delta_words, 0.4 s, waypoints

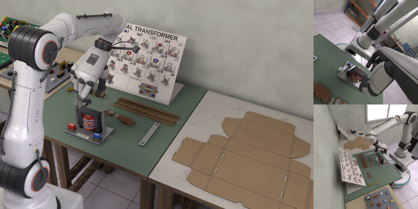R -197 760 1064, -10 99 6, -46 1 -89, 19, tips 24 38 154, 24 95 156, 9 62 105, -14 57 94, -30 56 84. Base. Camera 899, 3 58 81, 100 -5 0

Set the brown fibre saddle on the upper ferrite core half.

R right 101 down 24 away 47 tipaway 1 cw 9 tipright 7 open 1t500499500i499501500m500500500r500500500l500500500 B500500500
